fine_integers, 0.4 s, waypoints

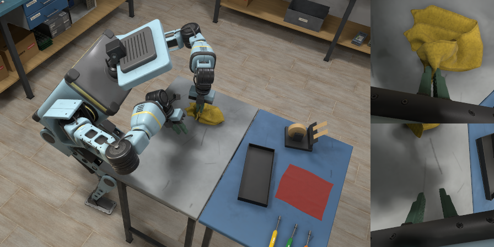R 492 -58 903, 53 10 -84, 85 -8 52, 30. L 525 102 897, -1 -1 -100, 100 5 -1, 6. Base. Camera 757 -1000 2061, -17 64 -75, 94 32 6
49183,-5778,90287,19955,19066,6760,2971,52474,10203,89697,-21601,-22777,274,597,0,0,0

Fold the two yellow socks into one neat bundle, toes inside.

47043,2513,90612,22407,21229,5352,2971,58205,13660,93921,-21811,-22018,891,401,-5,-11,0
